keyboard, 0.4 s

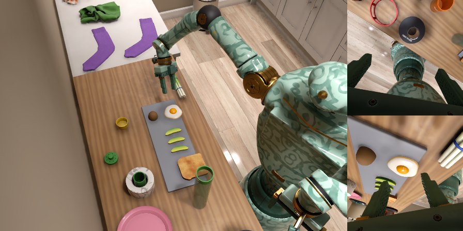R -13 1095 954, 15 83 -54, 65 33 69, 54. L 319 831 256, 0 100 0, -65 0 76, 110. Base. Camera 1196, 1 81 59, 100 -1 0

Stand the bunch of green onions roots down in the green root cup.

R> d24 f7 w83 i10 e22 l12
